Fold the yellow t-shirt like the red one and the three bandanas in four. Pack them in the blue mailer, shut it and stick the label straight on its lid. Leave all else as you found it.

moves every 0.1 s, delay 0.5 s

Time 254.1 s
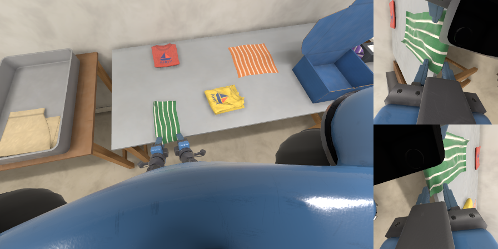C566 R491698317474560575493421561037e581646250 L466697312495561579517578440037e421641205

R500499500500500500497
L500499500500500500497
R500500500500500500497
L500500500500500500497
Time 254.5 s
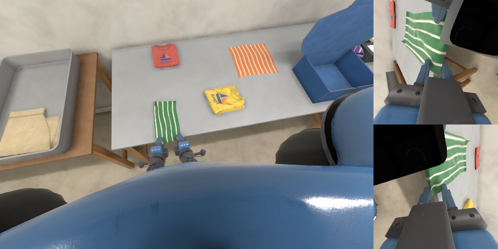C566 R491698317474560575493421561031e581646250 L466697312495561579517578440031e421641205

R500500500500500500497
L500500500500500500497
R500500500500500500497
L500500500500500500497
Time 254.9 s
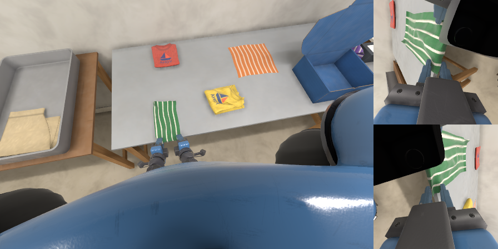C566 R491698317474560575493421561025e581646250 L466697312495561579517578440025e421641205

R500499500500500500497
L500500500500500500497
R500500500500500500497
L500499500500500500497
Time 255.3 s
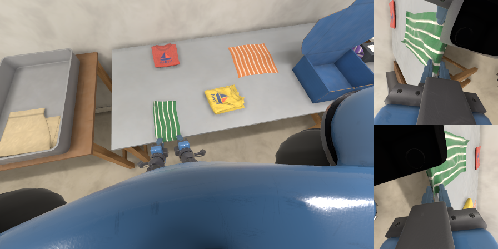C566 R491698317474560575493421561019e581646250 L466697312495561579517578440019e421641205

R500500500500500500497
L500500499
hold
L500500500
